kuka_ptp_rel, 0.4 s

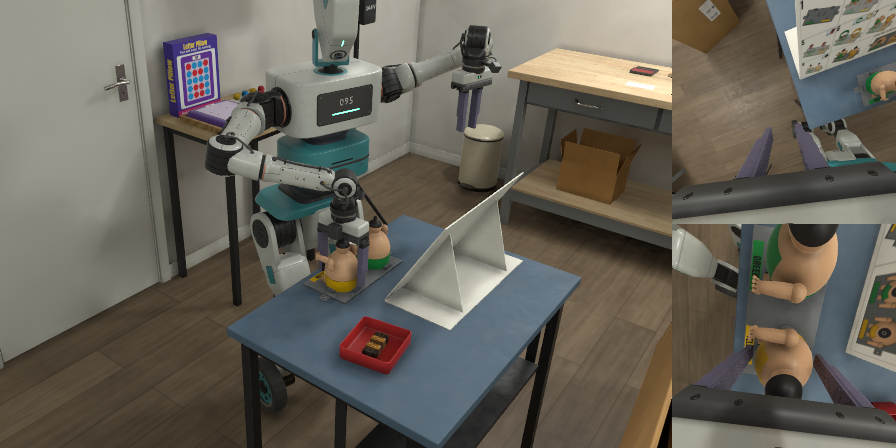R joints 89 50 -101 102 87 -79 -53, 460 -243 42, 0 0 -100, 96 27 0, 112. L joints 130 62 -98 112 -62 108 -124, 360 290 314, 0 0 -100, 6 -100 0, 42. Torso joints 363. Base. Camera 1621 -1161 979, -70 54 -47, 60 80 2

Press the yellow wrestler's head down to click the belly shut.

R: PTP_REL {A1 5.02, A2 0.72, A3 0.79, A4 1.36, A5 4.01, A6 -3.85, A7 -0.01}
L: PTP_REL {A1 -0.19, A2 0.15, A3 -0.11, A4 0.29, A5 -0.19, A6 -0.26, A7 0.03}
SET_torso({t1 2.2})
